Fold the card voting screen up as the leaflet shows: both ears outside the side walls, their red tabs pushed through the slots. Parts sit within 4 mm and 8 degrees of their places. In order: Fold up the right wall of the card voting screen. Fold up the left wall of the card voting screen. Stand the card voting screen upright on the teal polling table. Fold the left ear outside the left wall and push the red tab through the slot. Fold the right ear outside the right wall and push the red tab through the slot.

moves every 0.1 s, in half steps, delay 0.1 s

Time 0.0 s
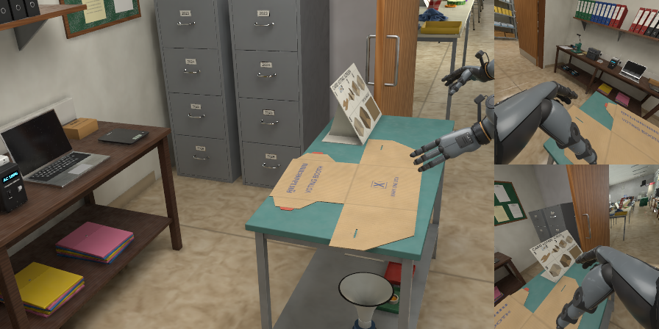C525 R676650730428567518518493598096t517487622i529606624m506607625r482607621e785660712 L619658604467564569587494548096t517513622i529394624m506393625r482393621e670646498

hold
R500496500 L500496500
R500484500e500484500 L500484500e500484500
R500468500e500468500 L500468500e500466500
R501454498e499458502 L501454498e500456500
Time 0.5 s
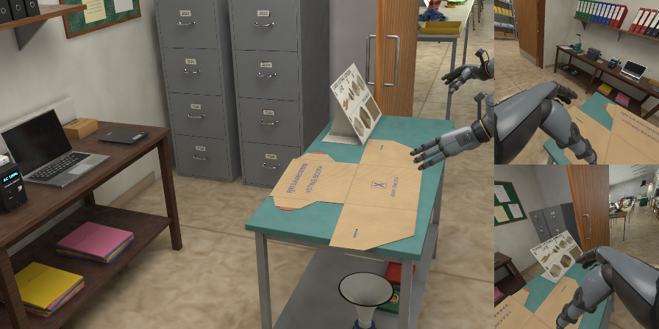C525 R676647730428567518518493598096t517487622i529606624m506607625r482607621e785656712 L619654604467564569587494548096t517513622i529394624m506393625r482393621e670643498

R501452498e496458502 L501452498e499458502
R500452500e497458501 L500452500e499458502
R500456500e500456500 L500456500e500456500
R500460500e500458500 L500460500e500460500
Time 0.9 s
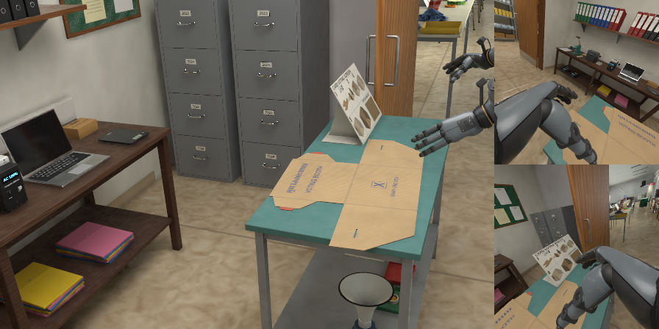C525 R676637730428567518518493598096t517487622i529606624m506607625r482607621e784649713 L619645604467564569587494548096t517513622i529394624m506393625r482393621e670636498

R500462500e500460500 L500462500e500462500
R500462500e500462500 L500462500e500462500
R500462500e500464500 L500462500e500462500
R500462500e500462500 L500462500e500462500
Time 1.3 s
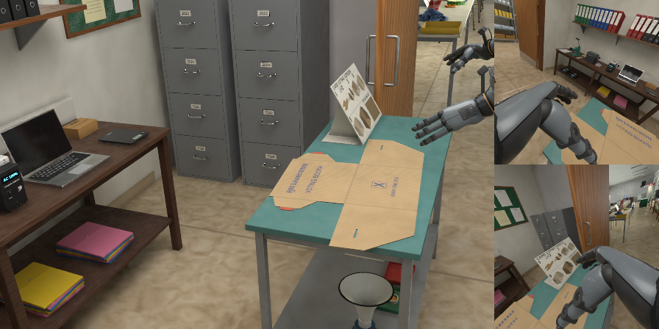C525 R676628730428567518518493598096t517487622i529606624m506607625r482607621e784639713 L619635604466564569587494548096t517513622i529394624m506393625r482393621e670625498

R500468500e501466498 L500468500e500466500
R500478500e505470496 L500478500e501470498
hold
hold
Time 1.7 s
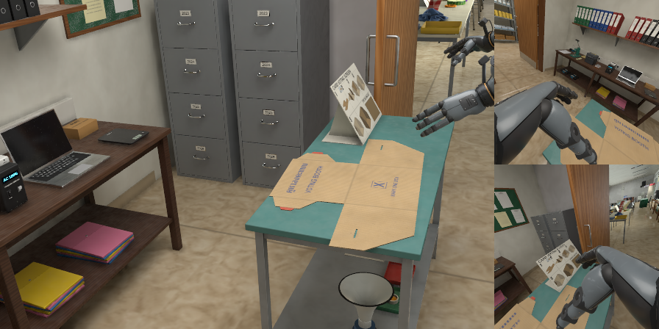C525 R676623730428567518518493598096t517487622i529606624m506607625r482607621e785633712 L619631604467564569587494548096t517513622i529394624m506393625r482393621e670619498

hold
hold
hold
L501498498 B500500501
B502500507
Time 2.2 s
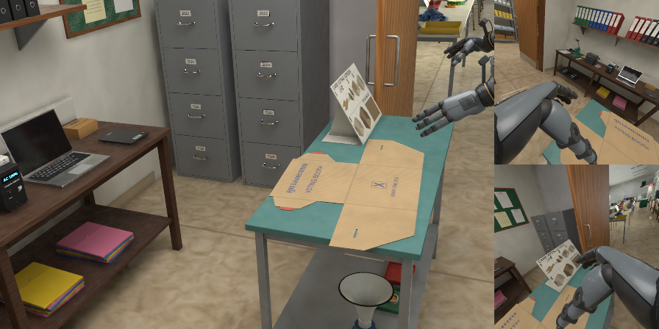C525 R676624730428567518518493598096t517487622i529606624m506607625r482607621e785633712 L619631604467564569587494548096t517513622i529394624m506393625r482393621e670619498

B504500516
B507500526
R495500497 B509500535
B511500543
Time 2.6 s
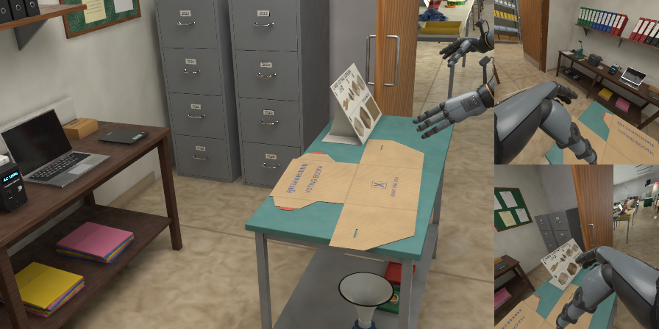C525 R667623726427567514513493599096t517487622i529606623m506607625r482607621e774633714 L617631597463564567585494553096t517513622i529394624m506393625r482393621e674619493

L498500496 B513501551
R499498497 B515501558
B516501564
L499500497 B518501569
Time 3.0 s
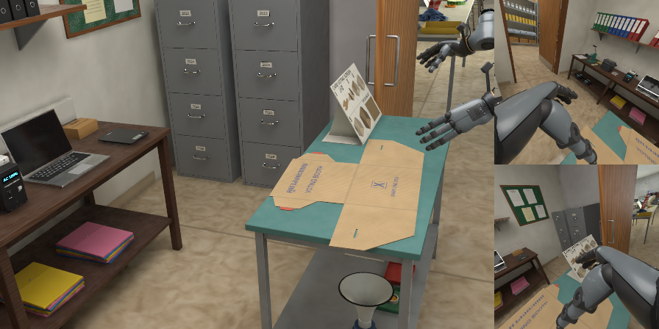C525 R641623710426567503497493600096t517487622i529606623m506607625r482607621e747633716 L612631575453564561575494566096t517513622i529394624m506393625r482393621e686619480

R498500499 B519501574
B520502578
B521502581
B522502582
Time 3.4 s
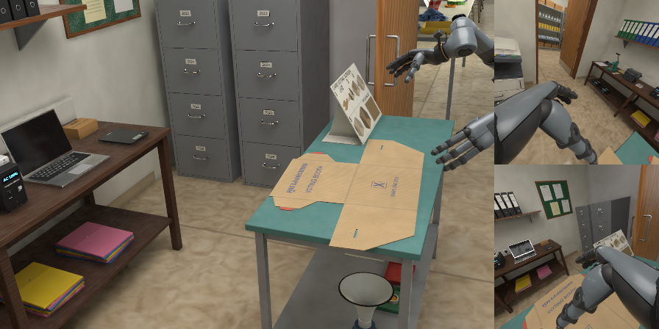C525 R609624682427567486475493596096t517487622i529606623m506607625r482607621e710633710 L611631543440564548559494581096t517513622i529394624m506393625r482393621e706619467

B522502582
B522502582
B521502581
B520502578
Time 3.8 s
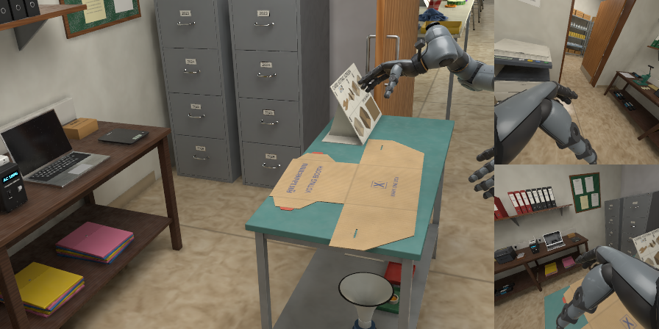C525 R582624643433567468452493587096t517487622i529606623m506607625r482607621e674633695 L618631509430564532537494593096t517513622i529394624m506393625r482393621e729619458

B519502574
B518502569
B517501563
B515501556
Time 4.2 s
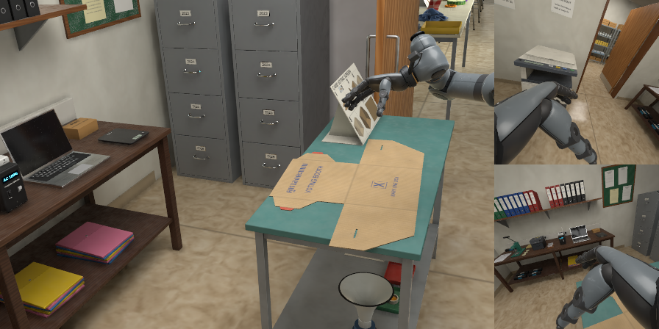C525 R569623608440567456436493576096t517487622i529606623m506607625r482607621e652633681 L631631484425564518518493598096t517513622i529394623m506393625r482393621e745619456

B513501550
R502498504 B511501544
R502498504 L501498503 B509501535
B507501526
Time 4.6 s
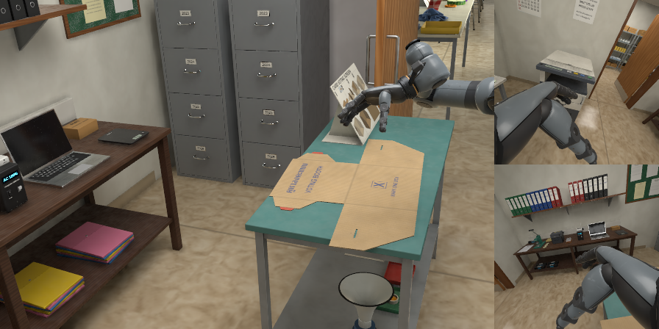C525 R563623579448567447425493565096t517487622i529606623m506607625r482607621e634633664 L643631466423564507503493600096t517513622i529394623m506393625r482393621e761619456

B505501516
R499500504 L498500503 B502501508
B501501501
B504501497
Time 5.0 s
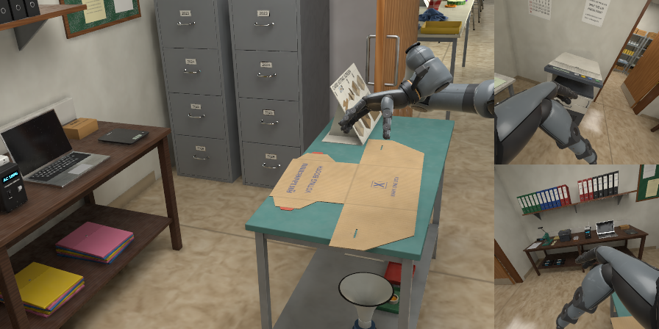C525 R562623568451567445421493561096t517487622i529606623m506607625r482607621e628633657 L648631460423564502498493600096t517513622i529394623m506393625r482393621e765619456

B508501493
B512500489
R498502496 B516500485
B519500482
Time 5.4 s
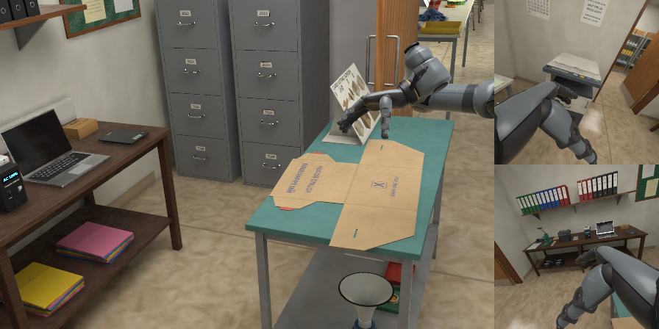C525 R560623568450567445422493563096t517487622i529606623m506607625r482607621e627633655 L644631458423564504499494600096t517513622i529394623m506393625r482393621e760619451

B523500478
R499500502 L499500502 B526500474
B530499471
B534499467
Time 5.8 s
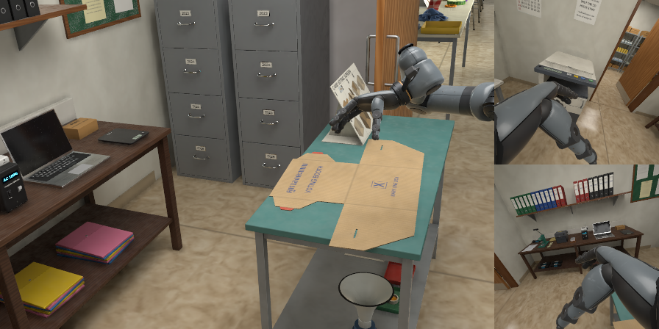C525 R554623569447567448426493566096t517487622i529606623m506607625r482607621e626633652 L632631455423564507504494600096t517513622i529394623m506393625r482393621e746619440

B537499465
B540498464
B543498460
B546498458
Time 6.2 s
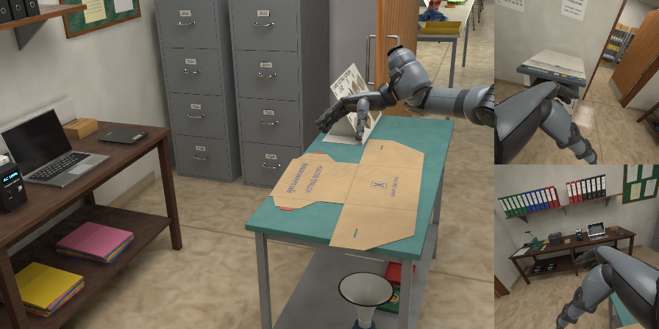C525 R544623572442567453432493573096t517487622i529606623m506607625r482607621e623633647 L611631450425564515514494599096t517513622i529394623m506393625r482393621e722619425

R499500502 L497500501 B549497458
B553497455
B555497454
B558497454
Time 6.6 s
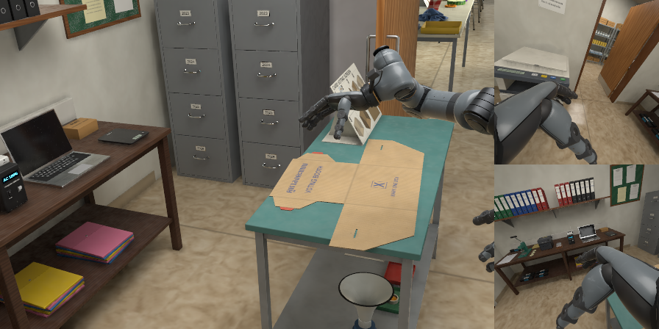C525 R533623576437567460441493580096t517487622i529606623m506607625r482607621e621633643 L586631448427564523525494597096t517513622i529394623m506393625r482393621e698619413

B559496452
B563496450
B564496449
B566496450
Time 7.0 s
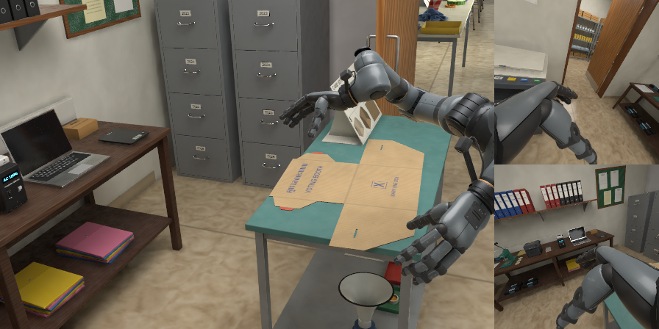C525 R518623585431567471455493589096t517487622i529606623m506607625r482607621e614633635 L548631450431564535540494591096t517513622i529394623m506393625r482393621e647619395

B568496448
B570496446
B571496445
B572495444
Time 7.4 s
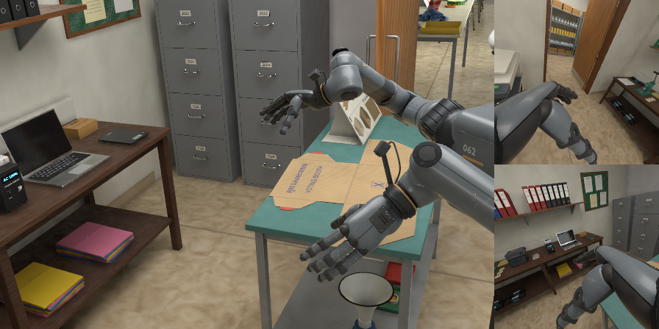C525 R502623595428567482470493595096t517487622i529606623m506607625r482607621e606633629 L511631457438564546555493584096t517513622i529394623m506393625r482393621e599619386

B574495442
B574495442
B576495443
B577495441
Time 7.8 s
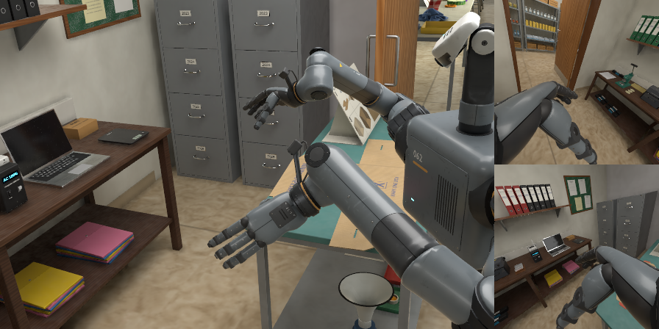C525 R490623607426567494485493599096t517487622i529606623m506607625r482607621e599633625 L477631470446564555567493574096t517513622i529394623m506393625r482393621e560619386

L499500502 B577495441
B577495440
B577495441
B577495440
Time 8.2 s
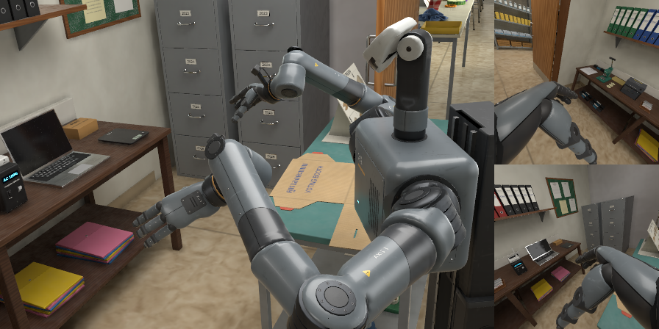C525 R477623626426567509506493600096t517487622i529606623m506607625r482607621e586633621 L436631494458564565581493559096t517513622i529394623m506393625r482393621e492619397

B577495441
B575495442
B575496443
B575496443
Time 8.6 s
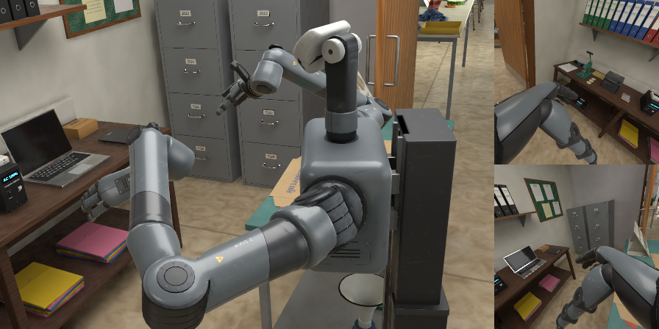C525 R469623645429567523524493597096t517487622i529606623m506607625r482607621e575633620 L404631523471564571590493543096t517513622i529394623m506393625r482393621e442619417

B574496443
B573496443
B572496445
B569496447
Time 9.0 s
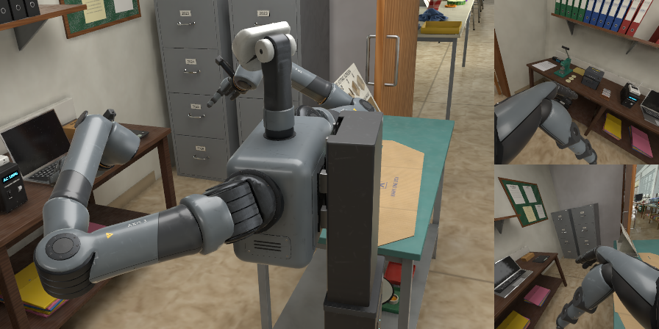C525 R464623664434567535541493591096t517487622i529606623m506607625r482607621e564633620 L379631555484564575596493526096t517513622i529394623m506393625r482393621e397619444

B568496448
B566497450
B564497452
B562497453
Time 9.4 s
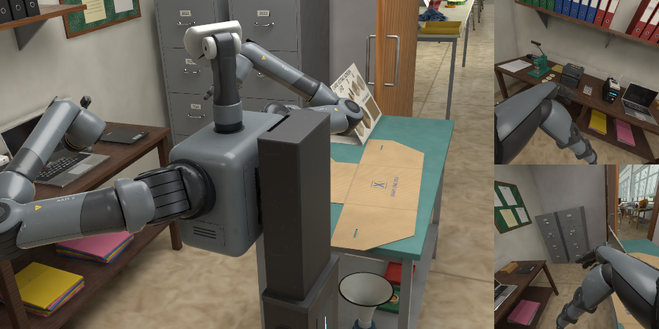C525 R463623682441567545555493583096t517487622i529606623m506607625r482607621e555633623 L361631589497564577599493510096t517513622i529394623m506393625r482393621e362619475

B560497454
B558497457
B555498459
B553498462
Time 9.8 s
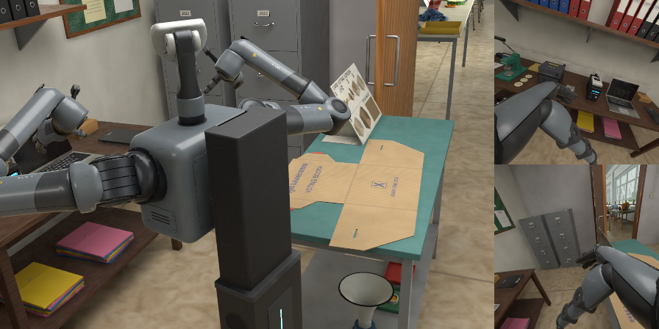C525 R465623698448567553567493574096t517487622i529606623m506607625r482607621e548633626 L351631621508564576600493495096t517513622i529394623m506393625r482393621e335619508

B550498463
B547498465
R501500498 B544499468
B541499471
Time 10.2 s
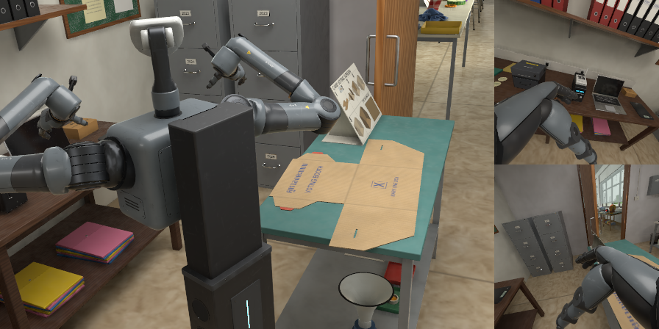C525 R468623711455567559575493566096t517487622i529606623m506607625r482607621e541633630 L345631648517564575598493484096t517513622i529394623m506393625r482393621e317619536

B537499473
L501498496 B535499474
B531500477
B528500480
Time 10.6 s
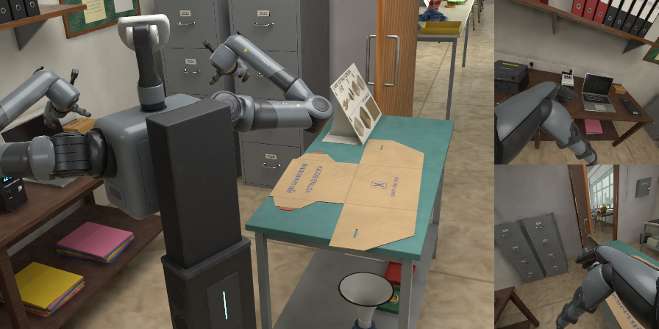C525 R471623719459567562580493560096t517487622i529606623m506607625r482607621e538633632 L343631666523564573597493476096t517513622i529394623m506393625r482393621e308619553

B524500482
R498498499 B520500484
B517500487
B514500489
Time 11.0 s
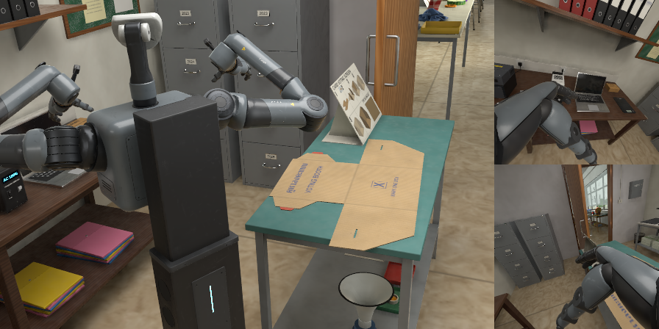C525 R472623726463567564583493555096t517487622i529606623m506607625r482607621e535633635 L342631679527564572595493471096t517513622i529394623m506393625r482393621e301619569

R501500498 B510500491
B506500493
hold
B503500495
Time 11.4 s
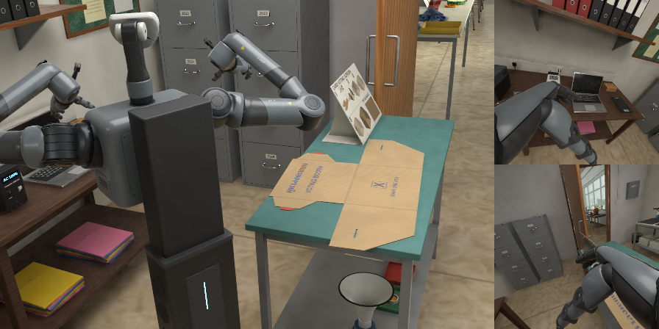C525 R473624729464567565584493553096t517487622i529606623m506607625r482607621e534633636 L342631685528564571595493468096t517513622i529394623m506393625r482393621e298619576

B509500490
B516500484
L496504507 B523500479
R497504508 L497504508 B529499475
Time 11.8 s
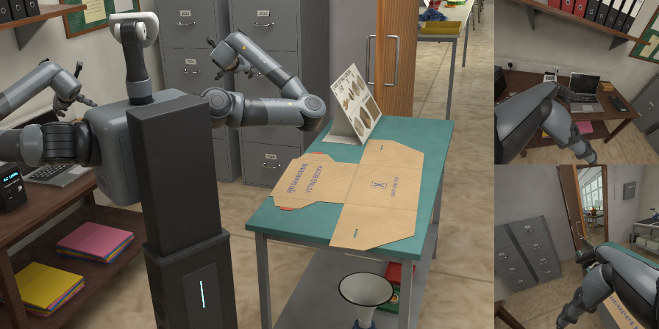C525 R476623730467567567586493550096t517487622i529606623m506607625r482607621e533633636 L344630691531564571593494465096t517513622i529394623m506393625r482393621e295619586

L499502504 B536499470
R502500501 B542499466
B547499461
B552498454
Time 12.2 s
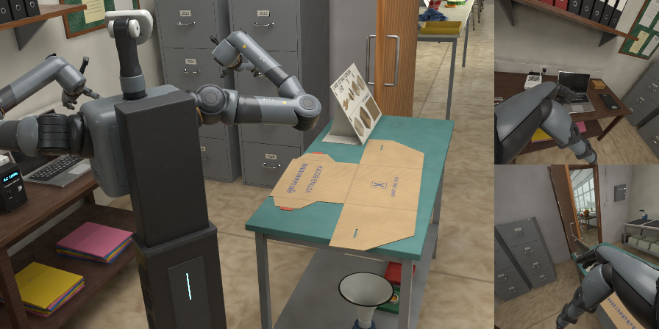C525 R481623737472567569590493543096t517487622i529606623m506607625r482607621e530633639 L346631710536564568590494458096t517513622i529394623m506393625r482393621e289619606

R499502504 B557497449
B561497446
R503502502 B564497444
L503500502 B568496441
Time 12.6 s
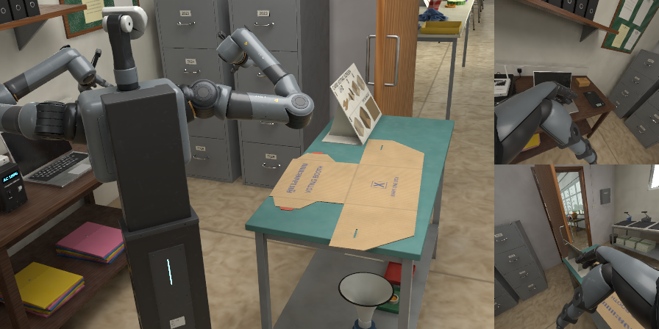C525 R492623748483567573595493529096t517487622i529606623m506607625r482607621e526633643 L354631741546564562583494444096t517513622i529394623m506393625r482393621e283619647

B570496438
B572496437
B573496436
B574495434
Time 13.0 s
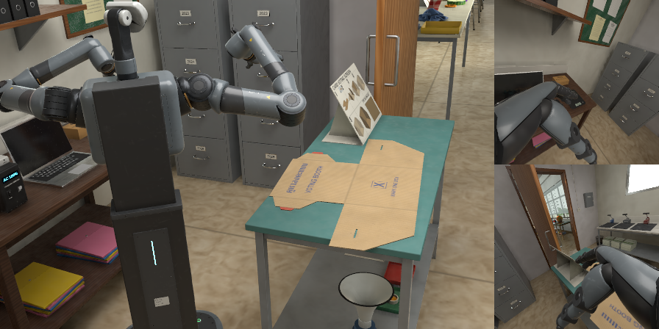C525 R510623761498567574599493509096t517487622i529606623m506607625r482607621e521633652 L373631782558564551570494429096t517513622i529394623m506393625r482393621e285619713

B573495435
B573495437
B571496439
B568496441
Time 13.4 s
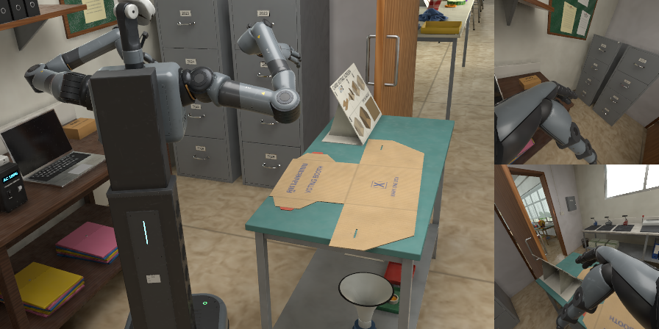C525 R529623768513567573599493489096t517487622i529606623m506607625r482607621e518633659 L399631817567564538554493416096t517513622i529394623m506393625r482393621e299619765

B566496442
B563496444
B559497449
B555497454
